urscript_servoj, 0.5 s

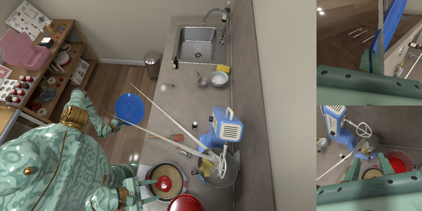R joints 99 25 -83 122 77 -95 106, 460 14 1409, 75 34 -57, 41 -91 0, 46. L joints -52 44 -27 118 -8 -98 70, 50 424 952, 25 66 -71, 31 64 71, 4. Torso joints 572. Base. Camera 557 25 2130, -19 43 -88, 98 19 -12
servoj([1.7233, 0.4279, -1.4565, 2.1273, 1.3362, -1.6632, 1.8494]) # right
rq_move(149) # right
servoj([-0.9075, 0.7641, -0.4633, 2.0629, -0.1381, -1.7132, 1.2261]) # left
rq_move(245) # left
set_torso([0.572])
set_base([0.000, 0.000, 0.0000])

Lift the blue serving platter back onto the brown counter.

servoj([1.7229, 0.4287, -1.4565, 2.1277, 1.3358, -1.6627, 1.8490]) # right
servoj([-0.9142, 0.6104, -0.4239, 2.0477, -0.2725, -1.8937, 1.3064]) # left
rq_move(255) # left
set_base([0.000, 0.000, -0.0001])
